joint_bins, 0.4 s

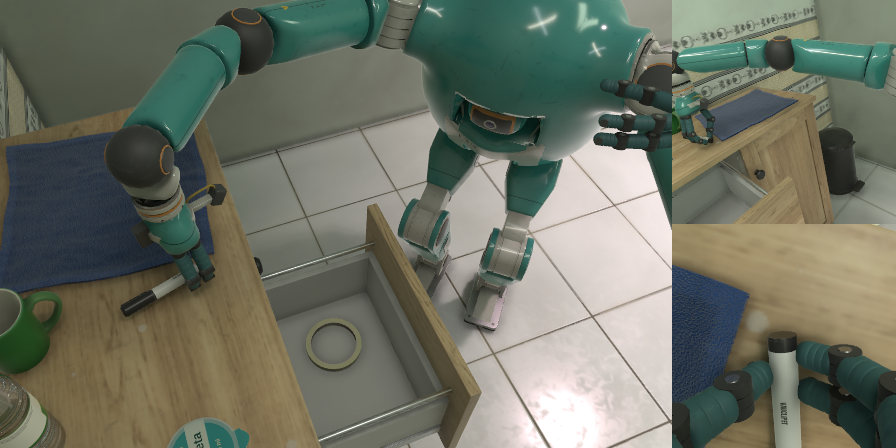R joints 136 59 -89 44 105 -99 -49, 686 -308 826, -4 2 -100, 44 90 0, 12, tips 0 -14 146, 12 14 147, -12 14 146. L joints 77 47 37 130 -59 87 -102, 362 155 1044, 7 -99 -9, -96 -4 -27, 126, tips 0 75 145, 12 -74 147, -12 -74 147. Torso joints 228. Camera 1016 92 1524, -56 -28 -78, -43 90 -1

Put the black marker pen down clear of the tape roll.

126 127 127 129 125 129 129 0 128 128 128 128 128 128 128 128 128 128 128 128 128 128 128 128 255 128 128 128 128 128 128 128 128 128 128
